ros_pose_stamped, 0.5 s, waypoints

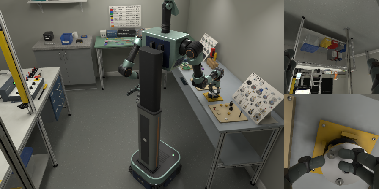R 517 -257 919, 2 3 -100, 36 93 3, 20, tips 0 -19 129, 12 18 131, -12 18 131. L -27 299 882, -76 10 -64, -14 -99 0, 126, tips 0 75 145, 12 -74 147, -12 -74 147. Base. Camera -1138 -912 1964, 60 59 -54, 69 -72 -1
right_pose: {position: {x: 0.5171, y: -0.2572, z: 0.9192}, orientation: {x: 0.182, y: 0.983, z: 0.016, w: 0.006}}
right_gripper: {position: 0.0199}
right_thumb: {thumb_x: 0.0000, thumb_y: -0.0191, thumb_z: 0.1294}
right_index: {index_x: 0.0115, index_y: 0.0179, index_z: 0.1307}
right_middle: {middle_x: -0.0115, middle_y: 0.0179, middle_z: 0.1307}
left_pose: {position: {x: -0.0274, y: 0.2985, z: 0.8817}, orientation: {x: -0.905, y: 0.064, z: 0.420, w: 0.028}}
left_gripper: {position: 0.1261}
left_thumb: {thumb_x: 0.0000, thumb_y: 0.0751, thumb_z: 0.1455}
left_index: {index_x: 0.0115, index_y: -0.0741, index_z: 0.1465}
left_middle: {middle_x: -0.0115, middle_y: -0.0741, middle_z: 0.1465}
base: {forward: 0.0000, left: 0.0000, turn_left: 0.000}

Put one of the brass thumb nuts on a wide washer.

right_pose: {position: {x: 0.5169, y: -0.2569, z: 0.9453}, orientation: {x: 0.182, y: 0.983, z: 0.016, w: 0.006}}
right_gripper: {position: 0.0201}
right_index: {index_x: 0.0115, index_y: 0.0180, index_z: 0.1307}
right_middle: {middle_x: -0.0115, middle_y: 0.0181, middle_z: 0.1306}
base: {forward: -0.0001, left: -0.0001, turn_left: 0.000}
